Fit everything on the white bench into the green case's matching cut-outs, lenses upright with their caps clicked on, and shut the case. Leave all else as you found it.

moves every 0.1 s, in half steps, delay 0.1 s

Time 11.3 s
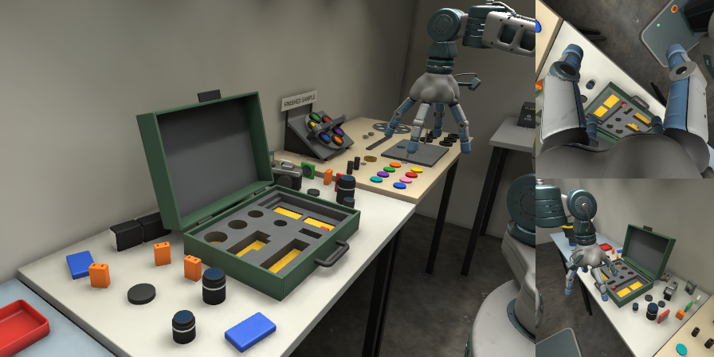C522 R601565490500600500437500422160t500407658i593500658m500593658r407500658e637509429

hold
R500494500
R500480500e500482500
R500464500e500464500
R500452500e500454500
R500452500e500456500
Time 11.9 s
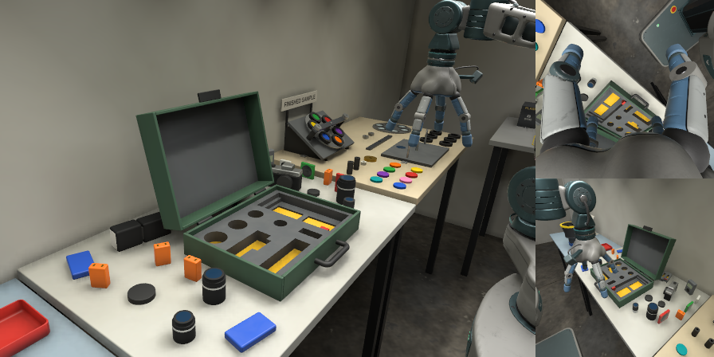C522 R601558490500600500437500422160t500407658i593500658m500593658r407500658e637502429

R498460499e502456501
R500476500e501472503
hold
hold
hold
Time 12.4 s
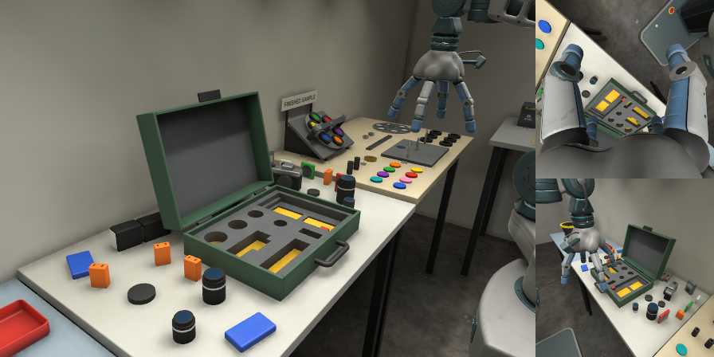C522 R601553490500600500437500422160t500407658i593500658m500593658r407500658e638496429

hold
B500500501
B502500508
B506500521
B510500536
R496500500 B513501550
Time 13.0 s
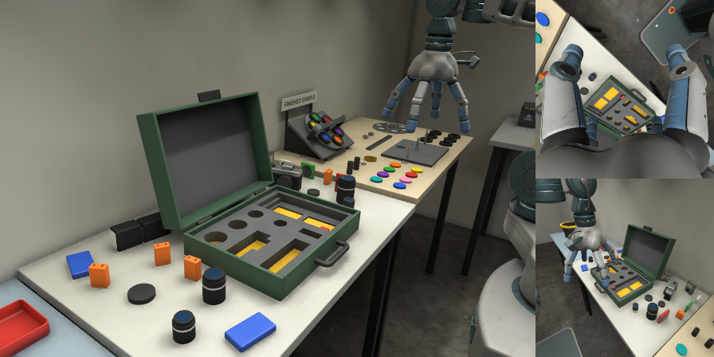C522 R595553489500600500440500420160t500407658i593500658m500593658r407500658e635496430

R496500498 B516501560
B518501566
B519501569
B519501571
B519501569
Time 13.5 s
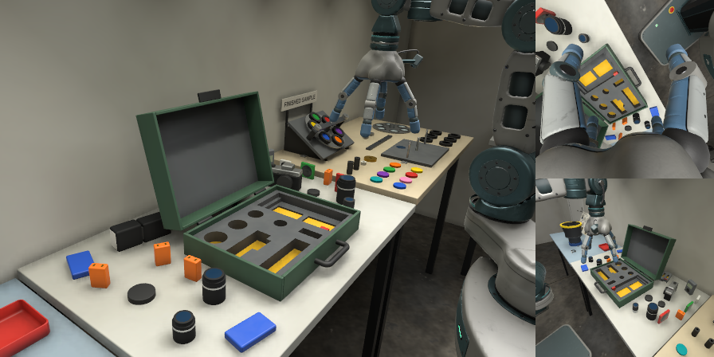C522 R561553480500600500461500408160t500407658i593500658m500593658r407500658e616496432

B517501563
B515501553
B512501541
B508500528
R502500501 B504500513
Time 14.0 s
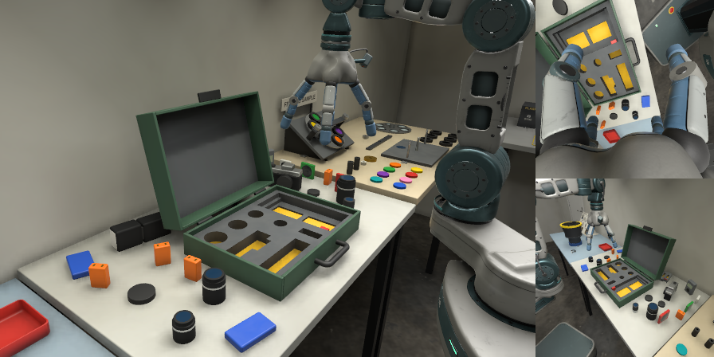C522 R534553465500600500481500402160t500407658i593500658m500593658r407500658e596496430

R504500502 B505500497
B512500481
B523500466
R497502503 B533499452
R499502502 B541498440
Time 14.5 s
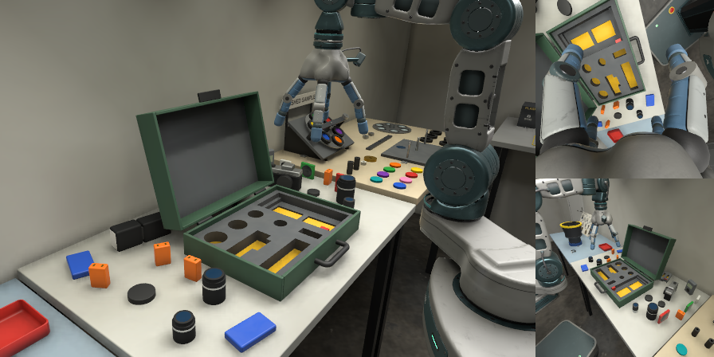C522 R532552472500600500476500403160t500407658i593500658m500593658r407500658e591496432

R501502503 B546497433
R501502503 B549497431
B549497432
B547497435
B541498443
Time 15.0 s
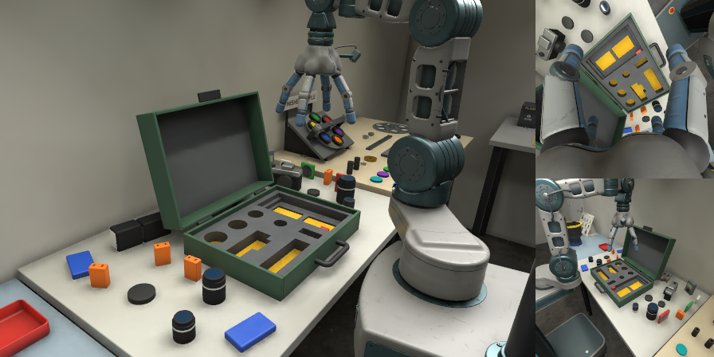C522 R533553503500600500450500414160t500407658i593500658m500593658r407500658e578496449

B533498454
B524499468
R501498498 B513499483
R497498497
hold
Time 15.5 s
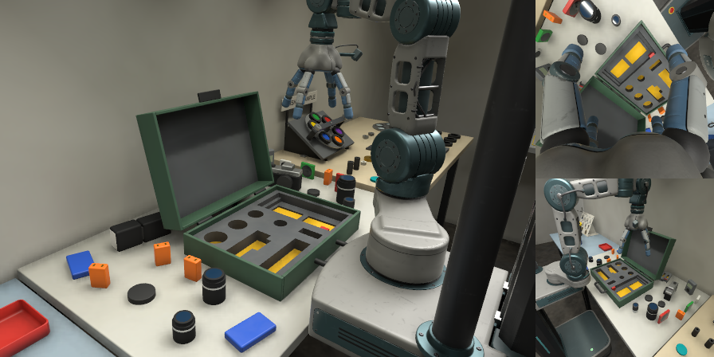C522 R535553514500600500441500420160t500407658i593500658m500593658r407500658e575496456

hold
hold
hold
hold
hold
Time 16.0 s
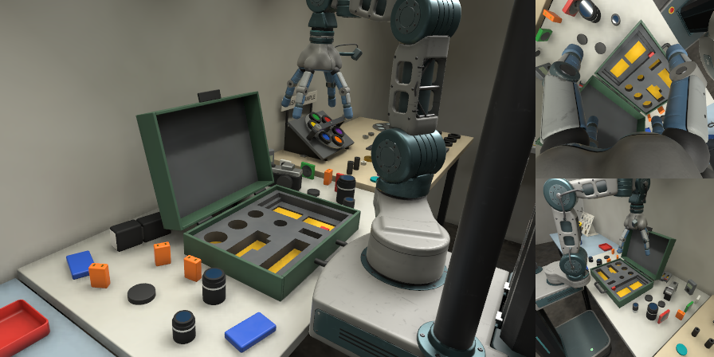C522 R535553514500600500441500419160t500407658i593500658m500593658r407500658e575496455

hold
R493492495500502500500t500512500i488500500m500488500r512500500e486500481 B500500500
R490482487500504500500e479500474
R479486474500506500500t500511500i489500500m500489500r511500500
R463506458500514500500t500510499i490500499m500490499r510500499
R449530441500520500500t500511500i490500500m500490500r510500500
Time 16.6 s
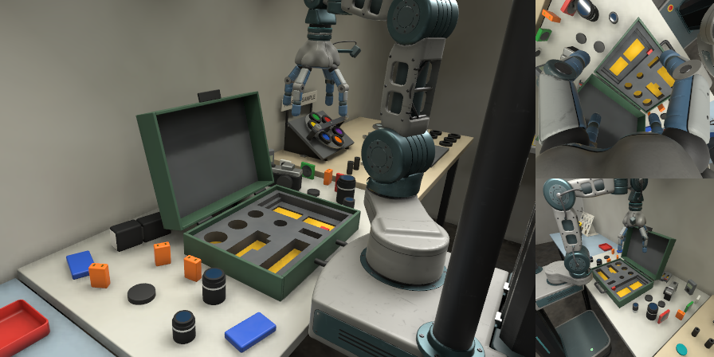C522 R533551511500600500438500421144t500419658i582500658m500582658r418500658e572496451

R434542431501522498500t500511500i489500500m500489500r511500500
R430544429501524498500t500512500i489500500m500489500r511500500
R428544433500524500500t500511500i489500500m500489500r511500500
R424544433500524500500t500511500i489500500m500489500r511500500
R421542434500526500500t500511500i489500500m500489500r511500500
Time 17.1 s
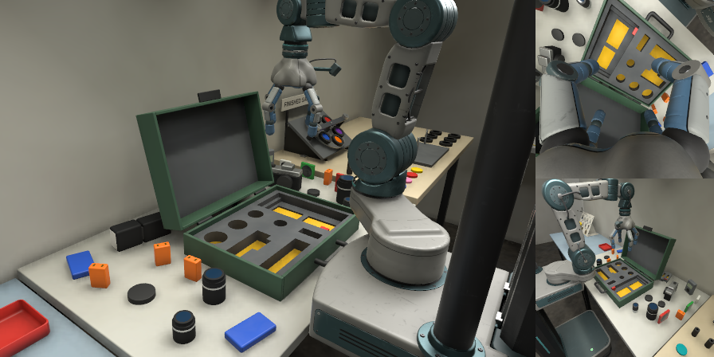C522 R516561494501600501423501436112t500436658i567500658m500567658r433500658e570497446

R421542436499526502500t500505500i490500500m500490500r510500500
R421542436499526502500t500504500i496500500m500496500r504500500
R420542438499526502500t500502500i496500500m500496500r504500500
R420540438499526502500t500507499i493500499m500493499r507500499
R419540440499526502500t500501500i498500500m500498500r502500500
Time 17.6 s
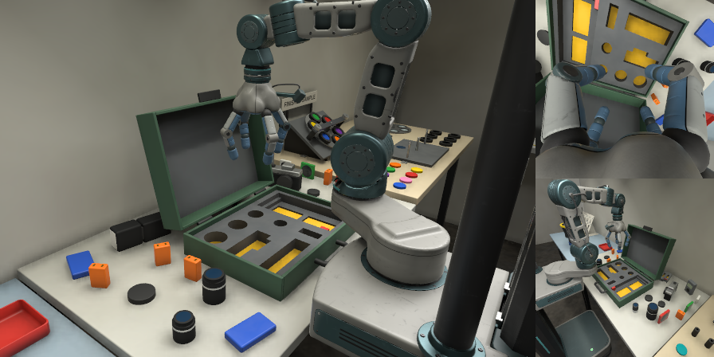C522 R495573476501600501410502457091t500446658i556500658m500556658r444500658e559497446

R419542440499526502500i499500500m500499500r501500500
R416542441499526502500
R415542444499526502500
R413542448499526502500
R410544451499524502500
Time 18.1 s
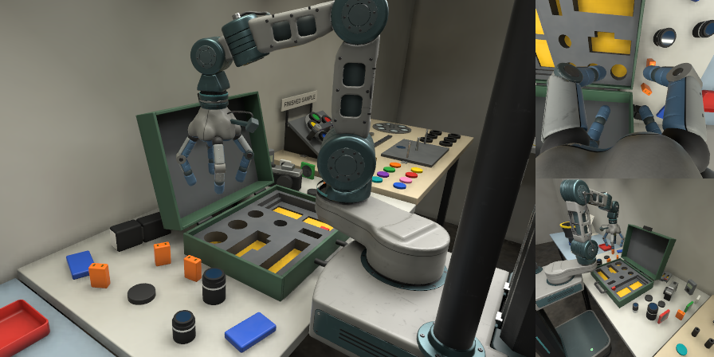C522 R471585459501600501402502483087t500447658i553500658m500553658r447500658e534497444

R409544457499524502500
R407546463501524503500
R405546468501522503500
R402548474499520502500
R403548483499518502500
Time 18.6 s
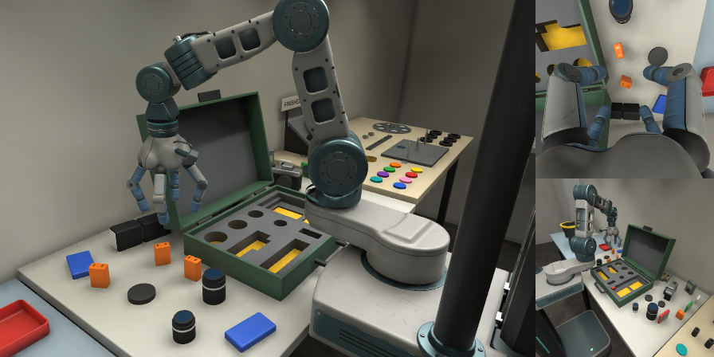C522 R446597448502600501400502505087t500447658i553500658m500553658r447500658e507503440

R401548493501516503500
R400548499501514503500
R399548507500514504500
R400548516498512504500
R401550519498510504500
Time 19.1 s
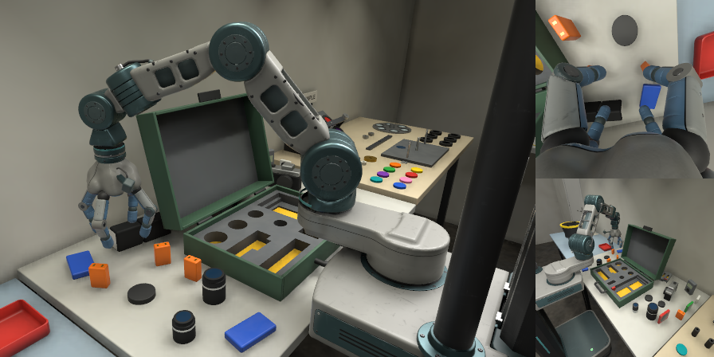C522 R420610446501600500402501519087t500447658i553500658m500553658r447500658e482519438

R405550519501510503500
R415548516501510503500
R435544514501508503500
R463540510
R482532507
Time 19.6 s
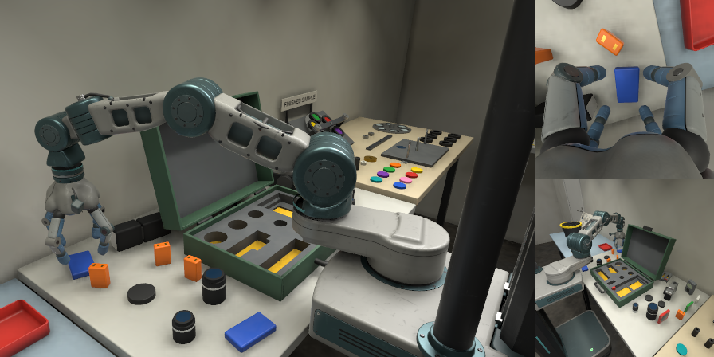C522 R400622449502600500404502527087t500447658i553500658m500553658r447500658e468541437

R493516506
R498504504
hold
R499498502499500502500
R499500502
